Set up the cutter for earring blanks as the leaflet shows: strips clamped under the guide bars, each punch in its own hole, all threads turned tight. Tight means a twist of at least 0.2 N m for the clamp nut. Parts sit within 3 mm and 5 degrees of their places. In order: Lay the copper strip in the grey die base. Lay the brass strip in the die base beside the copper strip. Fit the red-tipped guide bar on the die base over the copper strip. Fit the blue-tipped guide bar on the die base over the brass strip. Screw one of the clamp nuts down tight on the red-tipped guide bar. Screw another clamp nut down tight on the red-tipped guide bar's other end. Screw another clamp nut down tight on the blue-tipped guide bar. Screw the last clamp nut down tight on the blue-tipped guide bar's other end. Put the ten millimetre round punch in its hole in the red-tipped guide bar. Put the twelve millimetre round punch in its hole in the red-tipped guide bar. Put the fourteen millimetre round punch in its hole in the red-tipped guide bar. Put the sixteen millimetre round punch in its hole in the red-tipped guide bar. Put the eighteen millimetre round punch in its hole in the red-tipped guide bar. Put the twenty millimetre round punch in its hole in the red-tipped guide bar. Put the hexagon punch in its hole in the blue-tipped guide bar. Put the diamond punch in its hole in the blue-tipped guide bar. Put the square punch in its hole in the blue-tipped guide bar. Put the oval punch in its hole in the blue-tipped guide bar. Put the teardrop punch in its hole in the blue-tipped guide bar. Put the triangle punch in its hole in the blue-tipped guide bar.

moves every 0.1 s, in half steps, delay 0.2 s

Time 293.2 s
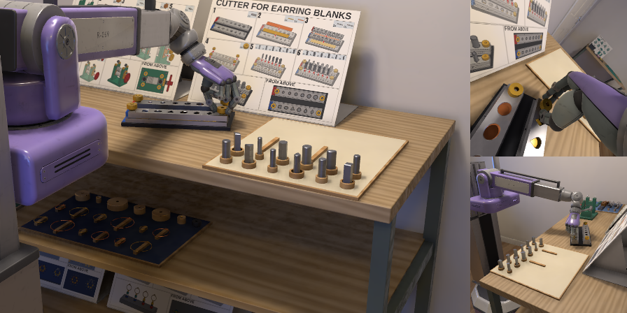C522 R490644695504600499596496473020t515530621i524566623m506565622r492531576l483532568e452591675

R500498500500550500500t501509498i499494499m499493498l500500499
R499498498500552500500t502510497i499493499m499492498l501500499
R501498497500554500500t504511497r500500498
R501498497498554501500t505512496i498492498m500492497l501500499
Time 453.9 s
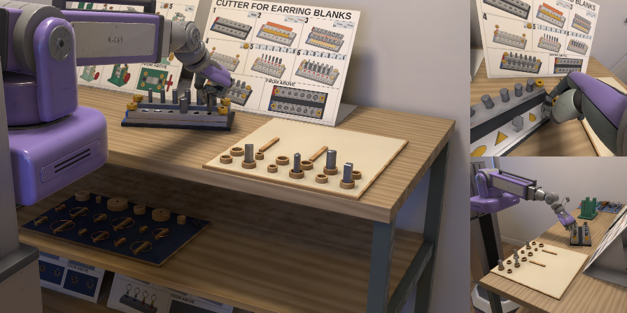C522 R481638694481593533588501548000t515541622i516563622m507533573r492529567l483531559e457588639

R502504499501498502500
R502502499500496500500
R501502497500492500500
R499502498500492500500
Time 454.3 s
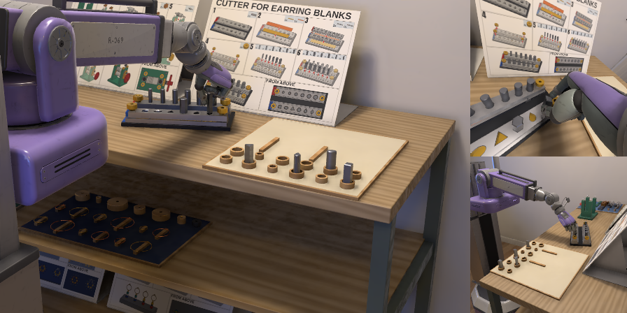C522 R481639694480592532587502549000t515541622i516563622m507533573r492529566l483531559e458588639

R499502498500506500500t502509497
R499500498500520500500
R499500498500508500500
R502502499500488500500
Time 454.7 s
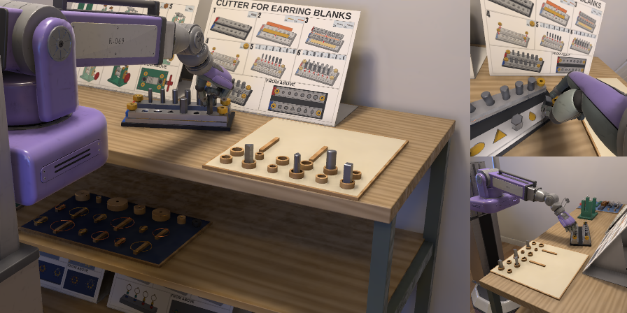C522 R481639694479592532586502550000t515541622i516563622m507533573r492529566l483531559e458589639

R502502499500488500500
R501502497502502499500
hold
R499502498500504500500
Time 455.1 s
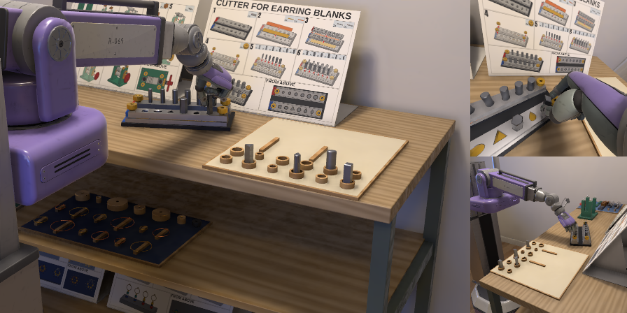C522 R481640694479592532586502550000t516541622i516563622m507533573r492529566l483531559e458589639

R502502499
hold
hold
R501500497501504502500
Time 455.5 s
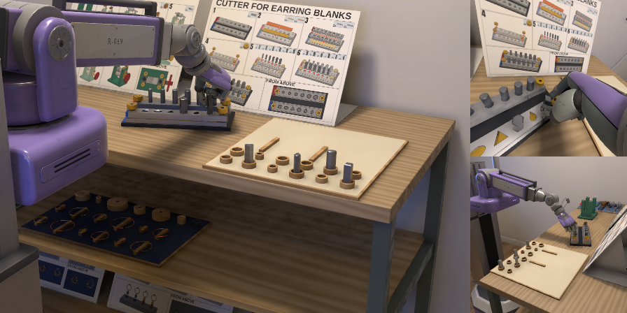C522 R481640694480592533588501548000t516541622i516563622m507533573r492529566l483531559e457589639

R501500497501508502500
R499500498498514501500
R499500498498518501500
R499500498500516500500
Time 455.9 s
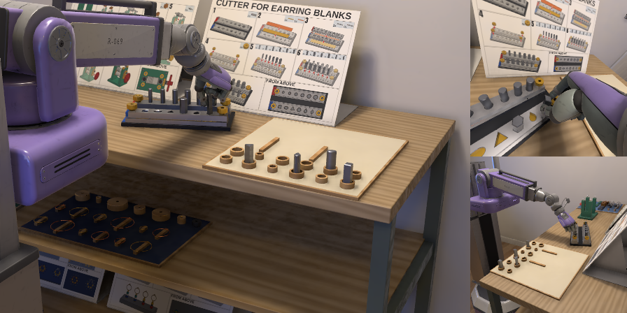C522 R481640694481592534589502546000t516541622i516563622m507533572r492529566l483531559e457589639

R499500498500510500500
R501502497500498500500
R502502499500484500500
R504502499500478500500
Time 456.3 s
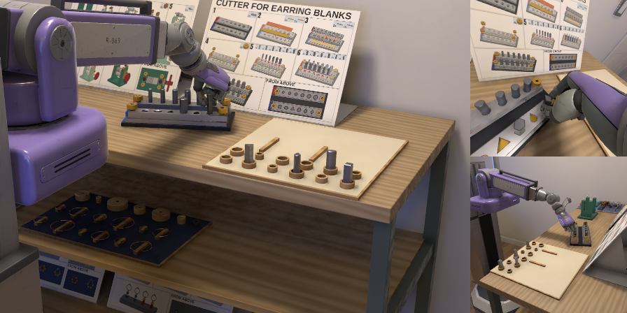C522 R481640694484592535593502537000t516541622i516563622m507533572r492529566l483531559e454589641

R504502499500482500500
R501502497500494500500
R499502498500506500500
R499502498500508500500t499509496
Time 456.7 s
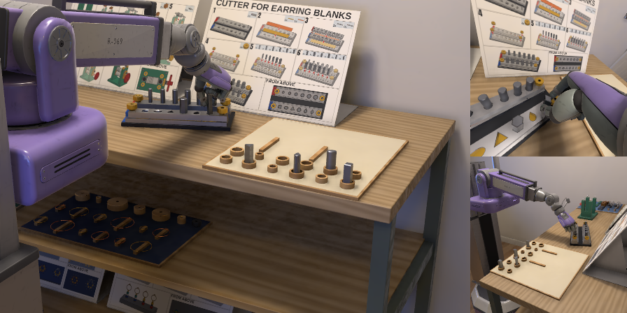C522 R481640694480592533588502547000t517541622i516563622m507533572r492529566l483531559e457589639

hold
hold
R502500499t499508497i501495499
Rt498507497i500496499m500500501r499501500l501500502
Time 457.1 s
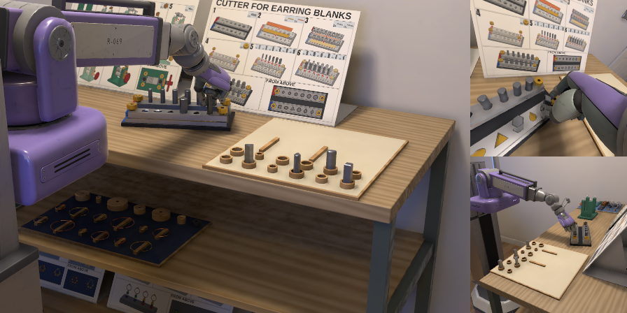C522 R481640694482592534590502544000t517541622i516563622m507533572r492529566l483531559e456589639

Rt498506498i500497500m500500503r499501501
Rt499505498i500498500m500500504r499500502l500500503
R500500500495500498500m500500504r500500502l500501504
R500498500488500496500m500501504r500500502
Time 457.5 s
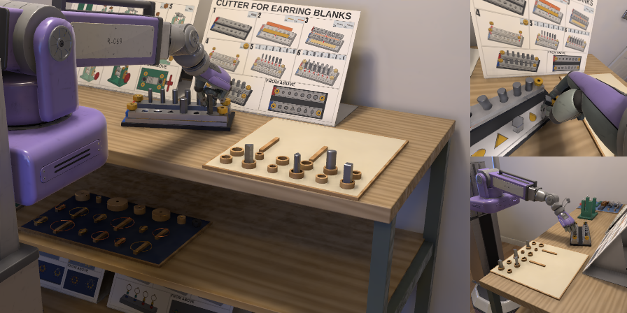C522 R481640694481592534590502544000t516541622i516564622m507533573r492529567l483531559e456589640

R499498503480500493500m500501504l501501503
R499498503475500490500t499504499m500501504r500500501l501500503
R500498504472502489500i500498500r500500501
R500496504472502489500m500500503
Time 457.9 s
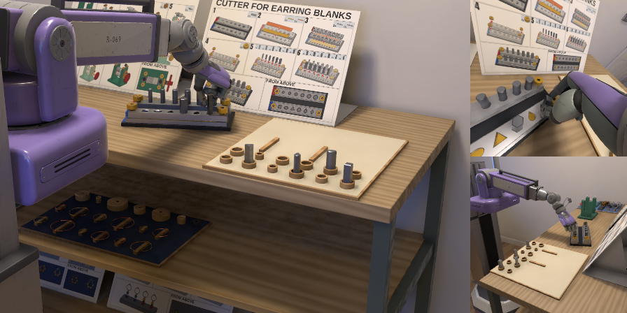C522 R481640694484595527590503544000t516541622i516564623m507534576r492530570l482531563e455588643

R500498504474500488500m500500503
R499498503477498490500r499500500
R498498501483500494500
R500498500488500496500
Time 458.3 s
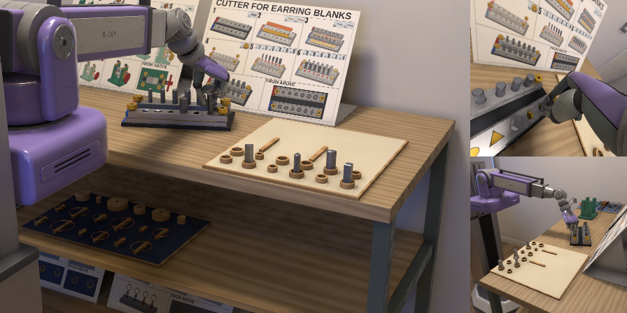C522 R481640694492599508590504543000t515541622i515564623m507534578r492530572l483531564e453585652

hold
hold
hold
Rt500508497i501495499m500500502r500500499
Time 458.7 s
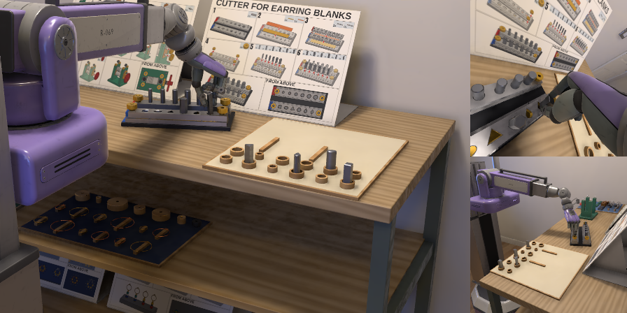C522 R481639694495600499590505543000t515541622i515564623m507534578r491530572l482531564e451585656

Rt500509496i501494499m500499499r500500497l501500499
Ri501493499m500499498r500499496l501500497
Rm500499497r500499496
R499494498m500499497r500499496l501500497
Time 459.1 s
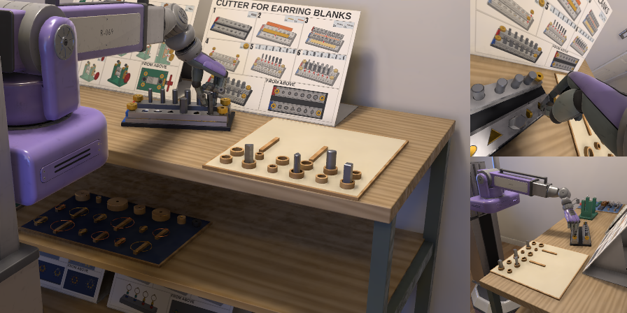C522 R481640694495600499590505543000t516542622i516565623m507534577r492530571l483531564e451585656

R499492498r500500496
R501490497506500504500
R502490495512500508500
R502492495512500508500
